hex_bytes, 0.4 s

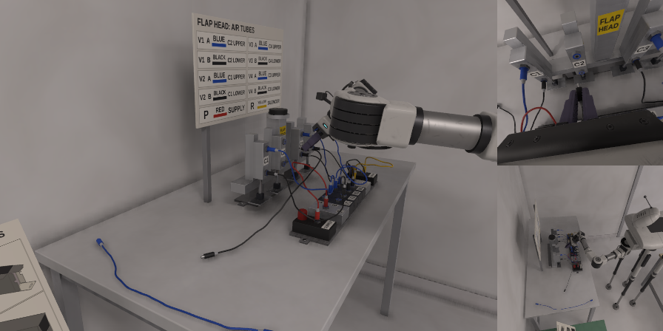R 185 247 1049, -57 74 35, 52 0 85, 10. Base. Camera 1300, 0 28 96, 100 -1 0

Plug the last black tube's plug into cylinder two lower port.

71680FAAE80A7FA803FFF800800800
